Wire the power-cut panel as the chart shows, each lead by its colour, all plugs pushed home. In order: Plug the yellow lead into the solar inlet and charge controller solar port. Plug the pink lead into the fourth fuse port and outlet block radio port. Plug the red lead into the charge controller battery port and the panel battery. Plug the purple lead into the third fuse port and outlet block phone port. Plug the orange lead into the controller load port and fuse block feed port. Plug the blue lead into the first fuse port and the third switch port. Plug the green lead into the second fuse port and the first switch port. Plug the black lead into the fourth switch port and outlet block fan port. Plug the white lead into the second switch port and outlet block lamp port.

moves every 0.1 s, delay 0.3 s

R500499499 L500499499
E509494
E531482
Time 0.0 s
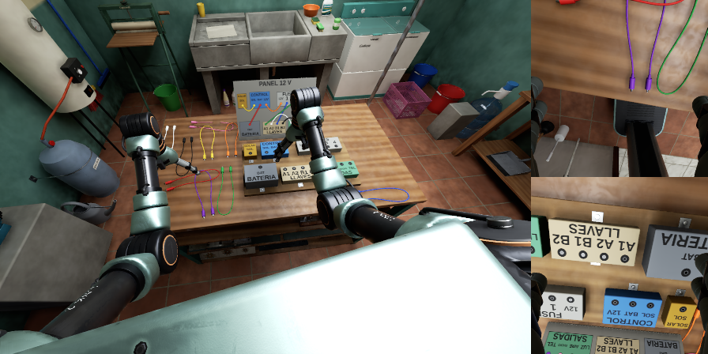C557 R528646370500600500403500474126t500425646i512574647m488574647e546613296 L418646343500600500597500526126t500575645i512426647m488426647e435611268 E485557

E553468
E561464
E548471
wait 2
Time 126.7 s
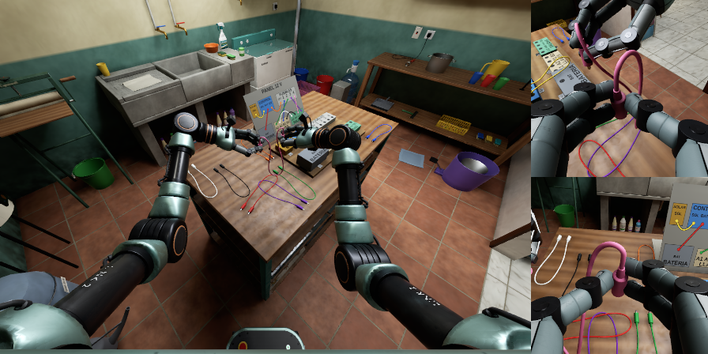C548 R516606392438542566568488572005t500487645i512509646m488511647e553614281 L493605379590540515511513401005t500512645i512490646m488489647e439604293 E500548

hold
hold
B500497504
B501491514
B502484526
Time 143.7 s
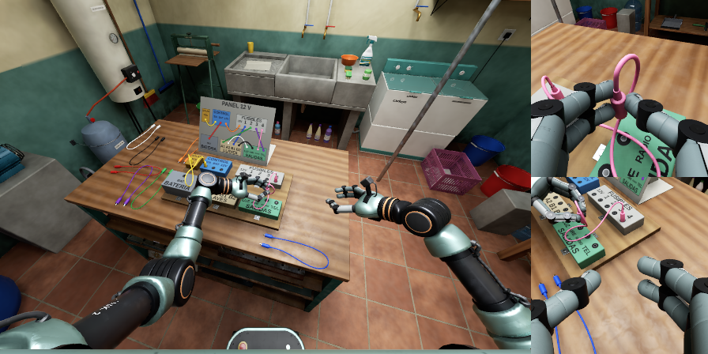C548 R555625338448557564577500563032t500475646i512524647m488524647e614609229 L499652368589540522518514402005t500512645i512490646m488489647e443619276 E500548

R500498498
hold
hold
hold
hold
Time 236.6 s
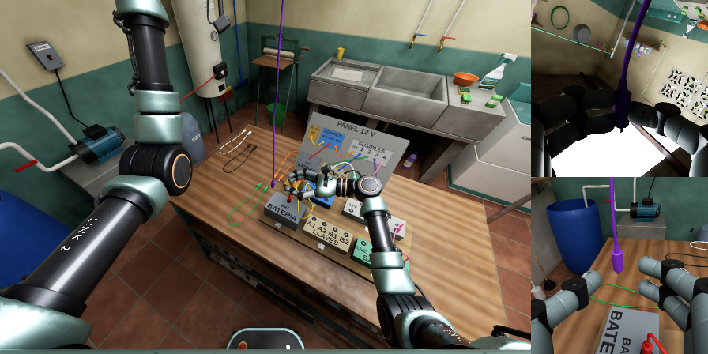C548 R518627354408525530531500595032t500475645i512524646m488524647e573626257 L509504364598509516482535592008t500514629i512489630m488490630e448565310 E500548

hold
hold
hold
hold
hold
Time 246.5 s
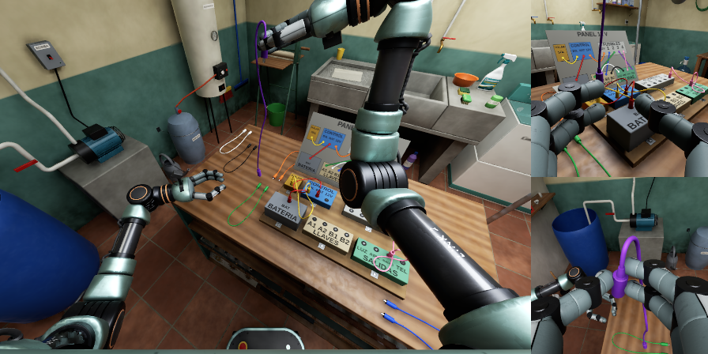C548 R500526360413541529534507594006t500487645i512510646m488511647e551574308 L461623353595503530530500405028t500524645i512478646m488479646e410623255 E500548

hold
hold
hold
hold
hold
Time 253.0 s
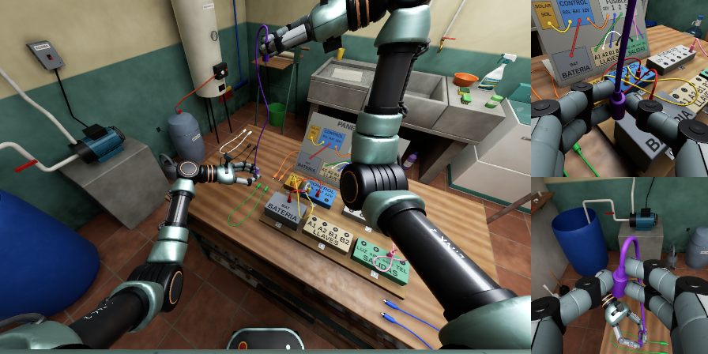C548 R502532362414541529535507594006t500487645i512510646m488511647e553578307 L489629371591531528530497405007t500512645i512488646m488486646e437620275 E500548

R514559511503502500500 L499479517499495505500
R510559508504503500500 L503478516499493505500i500513494
R507560507504503499500 L505479515500492505500
R505563507505503498500 L506479515500490505500
R504561505506504498500 L507478514500489505500
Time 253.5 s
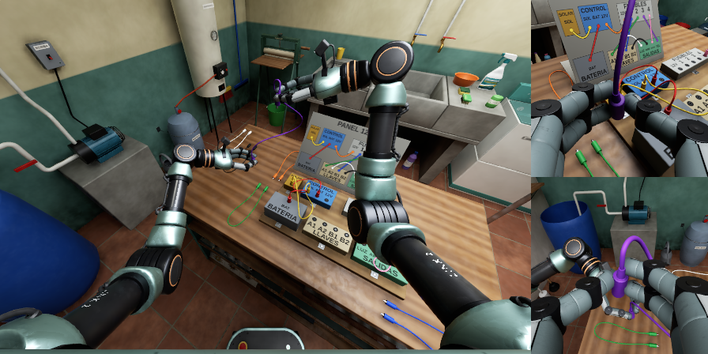C548 R510563369414539533537503593005t500488645i512509646m488511647e560599296 L488620380586537534537498407006t500511645i512489646m488486646e437615281 E500548

R502563503506505497500 L507477513501488505500
R500560501507505496500 L507477511502488504500
R499546499506504496500 L504481508502490502500
R499531498504503497500 L502486504501492501500
R499516498502502498500 L501493502
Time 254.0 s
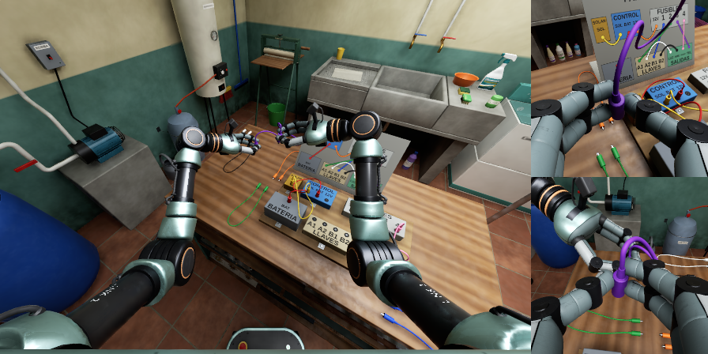C548 R511597373418539543543491590005t500488645i512509646m488511647e559616279 L491609388574544551555503417006t500511645i512489646m488486646e445613284 E500548

L500498500
L500499499501500500500
R500499499
hold
B498496493
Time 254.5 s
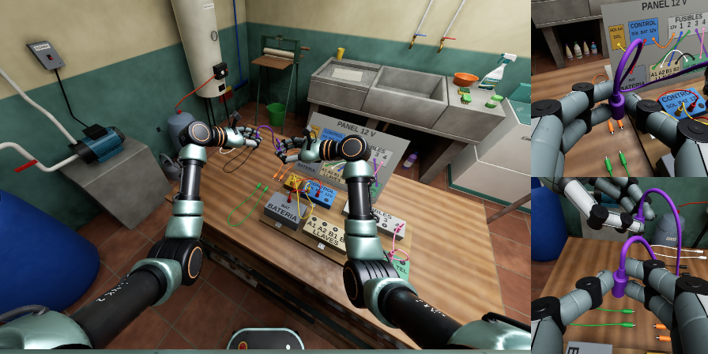C548 R511606373421539547546487588005t500488645i512509646m488511647e557620274 L492605390570544556561504421006t500511645i512489646m488486646e448612284 E500548

B494489481
B489481466
B484474452
B480468441
B477464434
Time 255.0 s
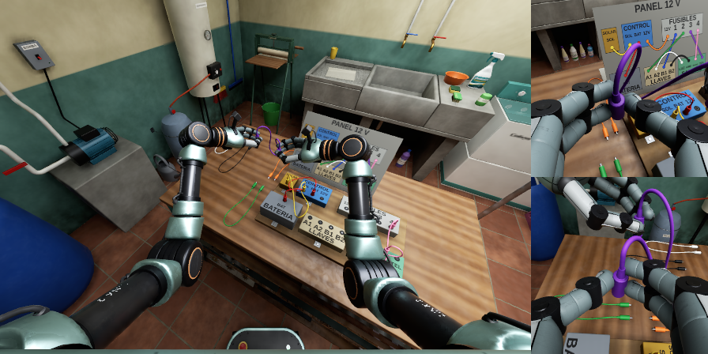C548 R512606372421540547546487588005t500488645i512509646m488511647e558620275 L492606390570543556561505421006t500511645i512489646m488486646e449612283 E500548

B475461427
L499498498 B475461427
Lt500484492m500515493 B474461426
B476464432
B480468440
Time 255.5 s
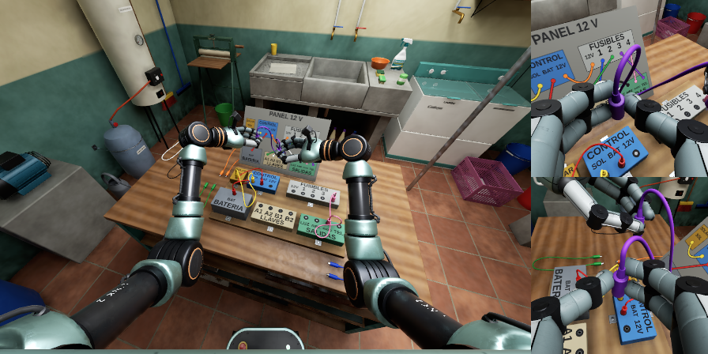C548 R511606372421539547546487588005t500488645i512509646m488511647e557620274 L492605390570544556561505421006t500511645i512489646m488486646e448612283 E500548

B484474451
B488481463
B493489479
hold
hold
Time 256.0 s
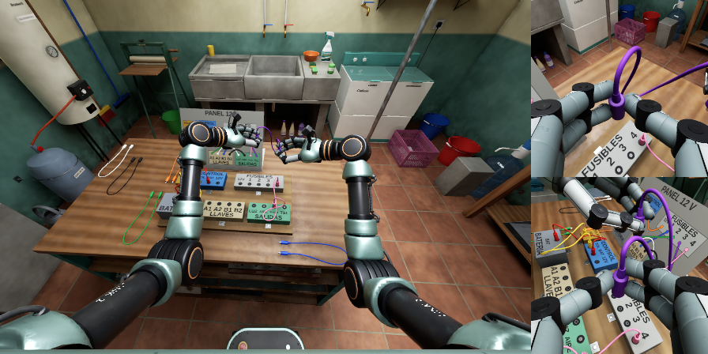C548 R511606373421539547546487588005t500488645i512509646m488511647e554620276 L491605390570544557561505421006t500511645i512489646m488487646e444612284 E500548

hold
hold
hold
hold
hold
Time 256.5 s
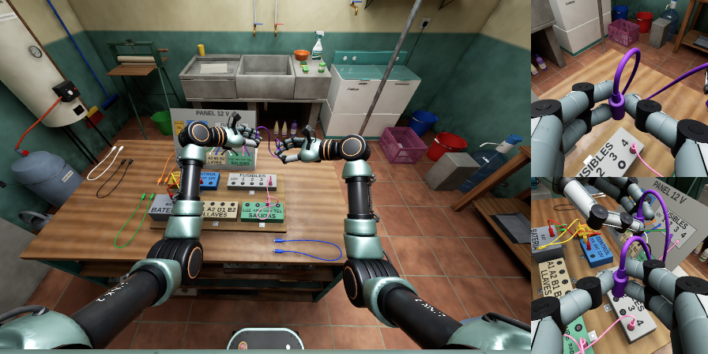C548 R512606373421540547546487588005t500488645i512509646m488511647e558620274 L492606390570543557561505421006t500511645i512489646m488487646e449612284 E500548

hold
hold
hold
hold
R500500498 L501501498
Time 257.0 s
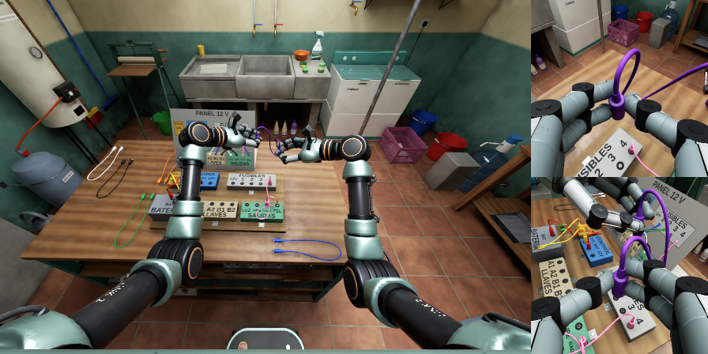C548 R512606373421539547546487588005t500488645i512509646m488511647e557620274 L492605390570543557561505421006t500511645i512489646m488487646e448612284 E500548

R500507499 L502512499
R499516501 L502526501500501500500
R498524502500499500500 L503540502
R497529502 L503550502500501500500
R497532500 L503554500500501499500
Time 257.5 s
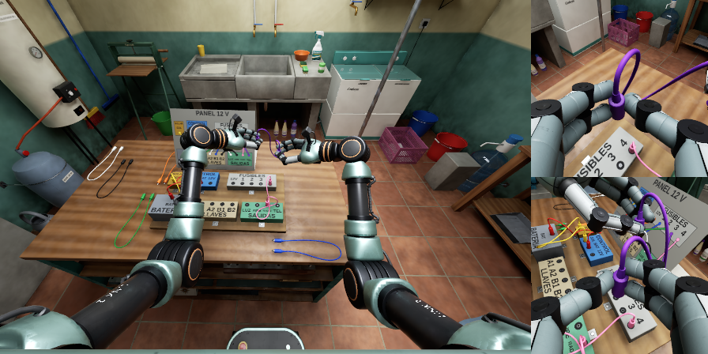C548 R511608373421539547546487588005t500488645i512509646m488511647e557620274 L492609390570544556561505421006t500511645i512489646m488487646e448613283 E500548

R498532499 L502554499
R499531498 L500552497
R499531498 L499552496500500501500
R499525497 L498542496
R499516498 L499527497500499501500
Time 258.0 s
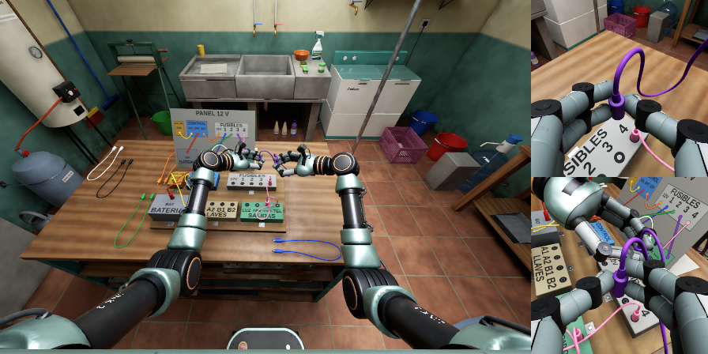C548 R510626374420539546545487588005t500488645i512509646m488511647e557623269 L494639391572543555559504420006t500511645i512489646m488487646e447616279 E500548

R500508498 L499513498
hold
hold
hold
hold
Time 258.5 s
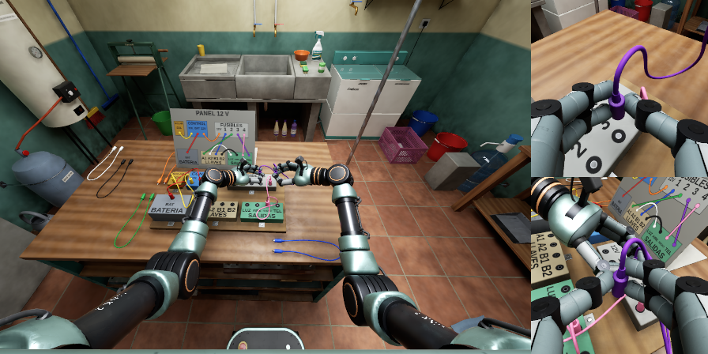C548 R510634373420539546545487588005t500488645i512509646m488511647e556624267 L493653390571544555560505420006t500511645i512489646m488487646e447617278 E500548

hold
hold
R500498500
hold
L500498499
hold
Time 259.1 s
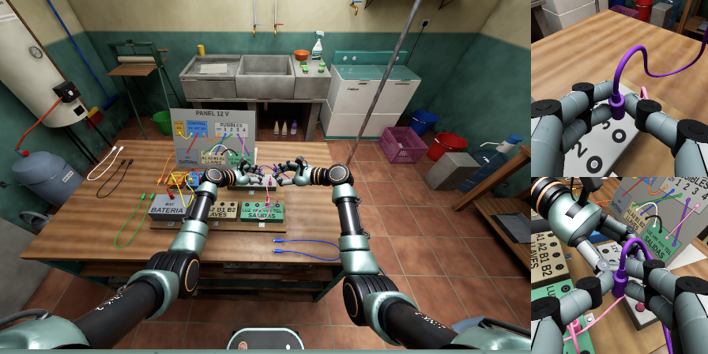C548 R510634373420539546545487588005t500488645i512509646m488511647e556624267 L493653390571544555560505420006t500511645i512489646m488487646e447617279 E500548

hold
L500504498499500502500
L501510498499501504500
L501516498499502505500
L501519499498501505500
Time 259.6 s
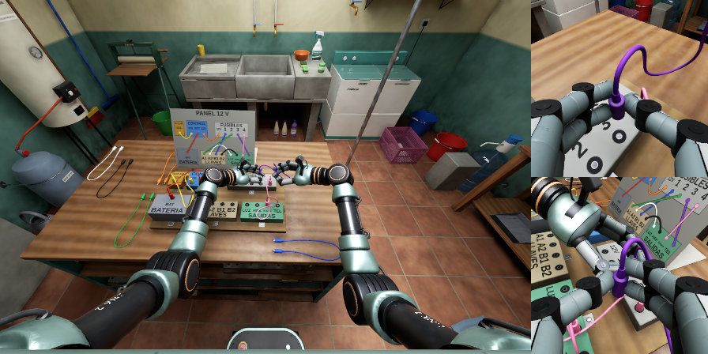C548 R510634374420539546545487588005t500488645i512509646m488511647e556624268 L493653391570544555560505420006t500511645i512489646m488487646e447617279 E500548

L500516499
L500511498500500502500
hold
L500501498
hold
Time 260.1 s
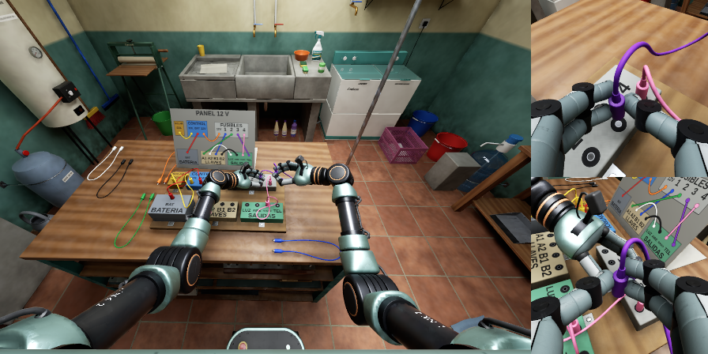C548 R510634374420539546545487588005t500488645i512509646m488511647e556624267 L493661390568551553558507419006t500511645i512489646m488487646e447615281 E500548

hold
Lt500485493i500513495m500516493
L500501499
L500503499
L500504499
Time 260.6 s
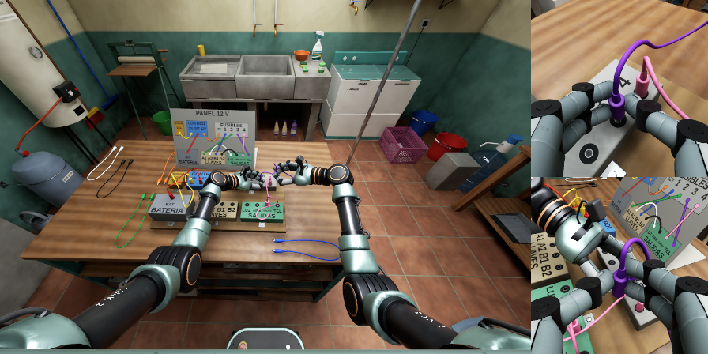C548 R510634374420539546545487588005t500488645i512509646m488511647e556624267 L493663390568551553558508419006t500511645i512489646m488487646e447615281 E500548

L499504499
L499505498
L500506498
L500508498
L499509498
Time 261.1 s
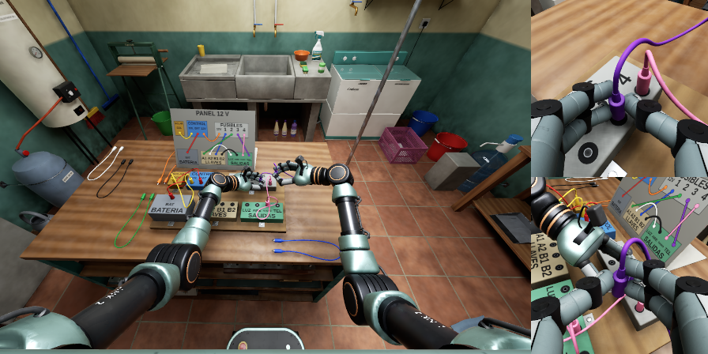C548 R510634374420539546545487588005t500488645i512509646m488511647e556624268 L493665391568551553558508419006t500511645i512489646m488487646e447614283 E500548

L499510497
L499512497
L499513497
L500510497
Li500507497
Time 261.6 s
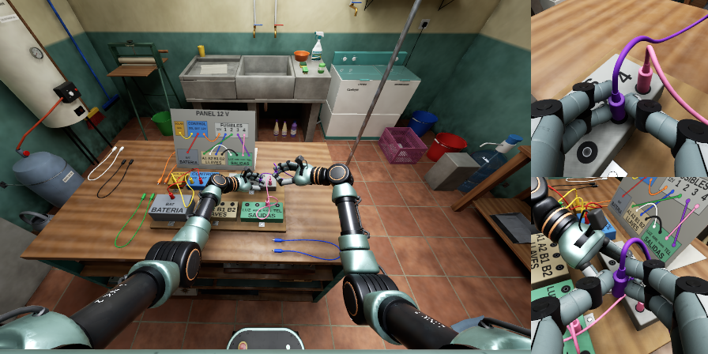C548 R510634374420539546545487588005t500488645i512509646m488511647e556624269 L493666391568550554558509419005t500511644i512490646m488487645e447613284 E500548

R499500500
L499510495498501500500
hold
hold
L500504497499500500500t500483491i500509495m500512496
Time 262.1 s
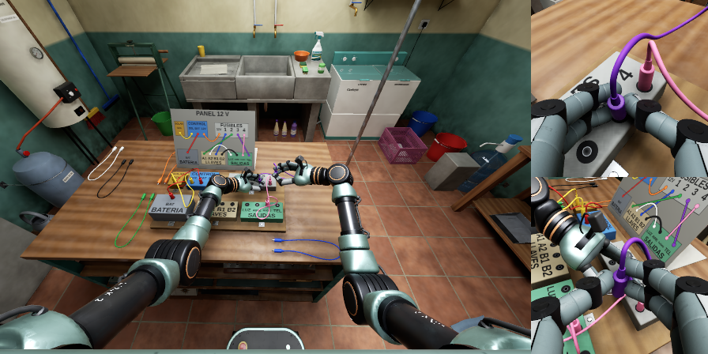C548 R510634374420539546545487588005t500488645i512509646m488511647e556624269 L493667392568550554558509419003t500510644i512494645m488488645e447613285 E500548

L500500499500500500500
hold
L500500499500500499500
hold
hold
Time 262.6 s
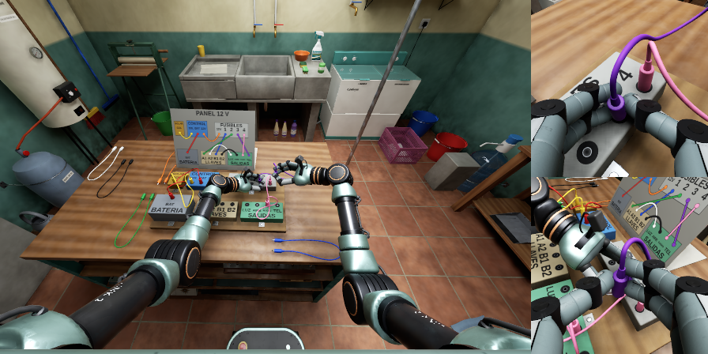C548 R510634374420539546545487588005t500488645i512509646m488511647e556624268 L493667391568550553557509419002t500510644i512494645m488488645e447613284 E500548

L500486499
L500472498
L501463498500500501500t500485493i500507497m500514495
L500468496499500501500t500491496i500506498m500507498
L500479497
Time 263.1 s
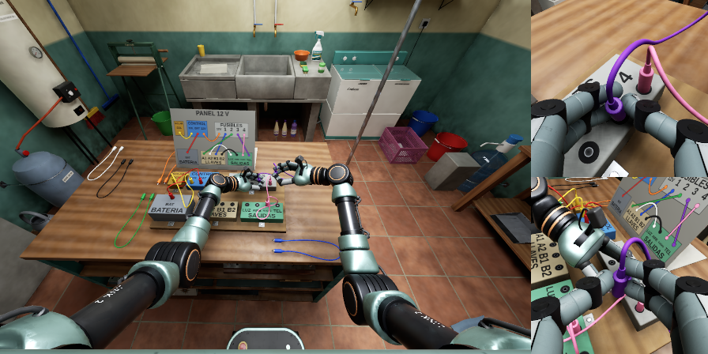C548 R510634374420539546545487588005t500488645i512509646m488511647e556624268 L493663391568550553558508419000t500504641i512497643m488491644e447613283 E500548

Lt500504505i500498504m500497504
L500499499i500499503m500498503
Lt500502503i500500502m500500502
Lt500497501i500504501m500503501
Lt500496500i500505500m500504500
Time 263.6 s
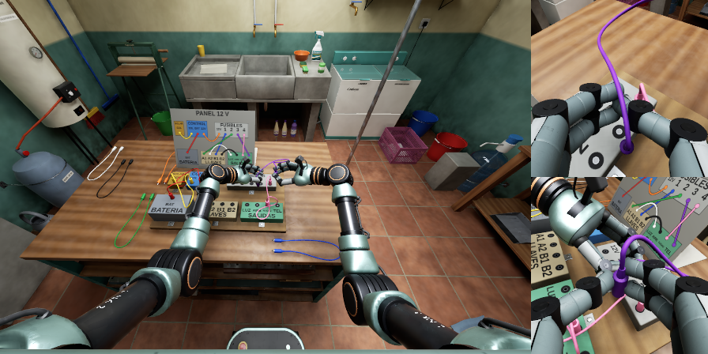C548 R510634374420539546545487588005t500488645i512509646m488511647e556624268 L493653390568551553558508419000t500504643i512495645m488494645e448616280 E500548

Lm500505500
Lm500506500
Lt500492496i500507496m500506497
Lt500484492i500513494m500511494
Lt500478487i500518491m500515491
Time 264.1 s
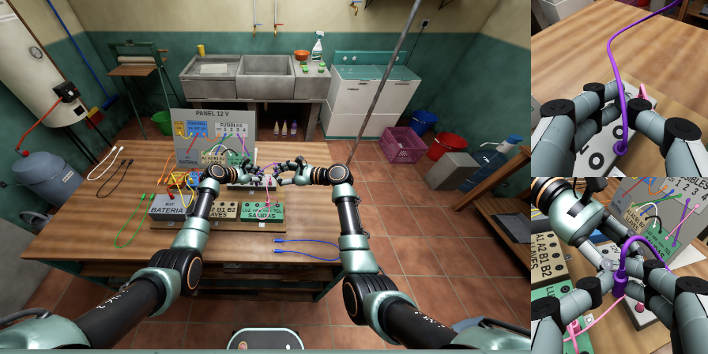C548 R510634374420539546545487588005t500488645i512509646m488511647e556624268 L493653390568551553558508419000t500504646i512496648m488495647e448616280 E500548

hold
Lt500481489
hold
hold
hold
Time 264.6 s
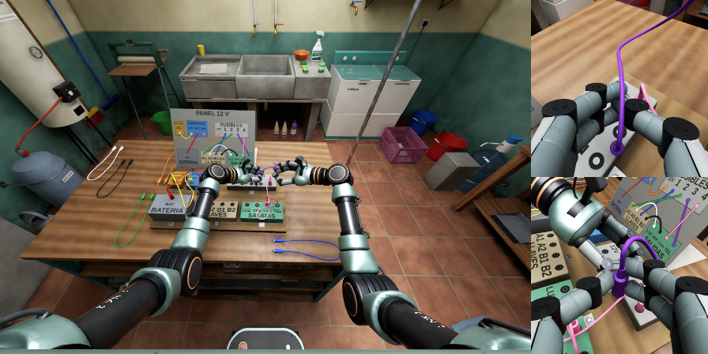C548 R510634374420539546545487588005t500488645i512509646m488511647e556624268 L493653390568551553558508419000t500501645i512499647m488497646e448616280 E500548

hold
R501496499 L500497499
R504483501499499502500 L500492499
R508467503498498503500 L501485499500501500500
R510451503496497504500 L501478498501502499500
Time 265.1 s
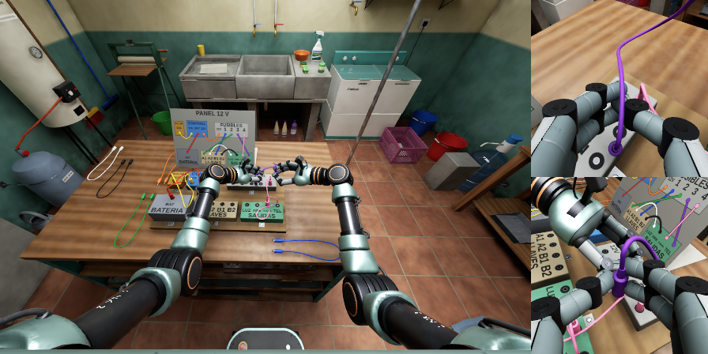C548 R510634374420539546545487588005t500488645i512509646m488511647e556624267 L493653390568551553558508419000t500501645i512499647m488497646e448616280 E500548

R511439503495497504500 L499473496502503499500
R509433501496496504500 L497472493503505498500
R506433498496496504500 L495473489504507498500
R502433496496496503500 L493477484505508498500
R500433494496496501500 L493480481506510497500
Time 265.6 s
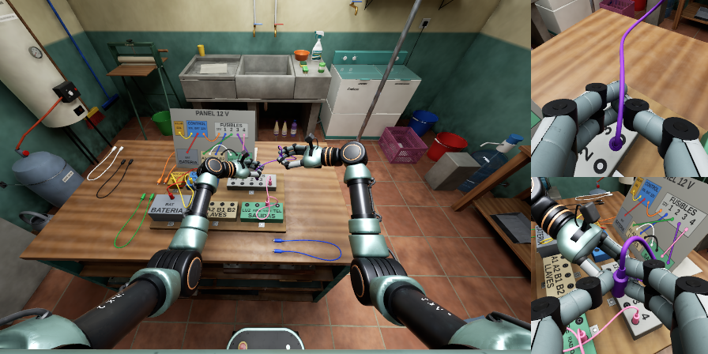C548 R514612375416537541542495591005t500488645i512509646m488511647e561619275 L493643390570549552555509417000t500501645i512499647m488497646e448616279 E500548

R497433492496496501500 L493483478508512497500
R493434491496497500500 L492486477509513496500
R489434489497498500500 L491488476509512496500
R487435487498498500500 L491489476510512496500
R484437485498499499500 L491490476511512495500
